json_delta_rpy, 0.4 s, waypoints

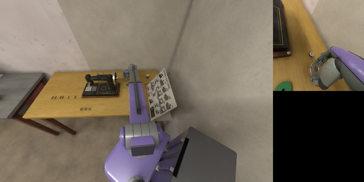R 588 -519 844, 0 0 -100, 97 -23 0, 38, tips 15 19 122, 24 73 123, 6 72 123, -8 28 67, -17 30 58. Base. Head -55 52. Camera -1 108 1670, 35 -50 -79, -82 -58 0

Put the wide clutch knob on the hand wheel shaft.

{"arm": {"position": {"x": -2.3, "y": 2.7, "z": 23.0}, "rotation": {"roll": 1.2, "pitch": -1.6, "yaw": -0.5}, "grip": 0.25, "thumb": {"thumb_x": 1.3, "thumb_y": 17.9, "thumb_z": -4.3}, "index": {"index_x": -1.3, "index_y": -9.8, "index_z": -2.0}, "middle": {"middle_x": -0.3, "middle_y": -9.3, "middle_z": -2.3}, "ring": {"ring_x": 0.0, "ring_y": -0.2, "ring_z": -3.2}, "little": {"little_x": 0.4, "little_y": 0.0, "little_z": 0.1}}}
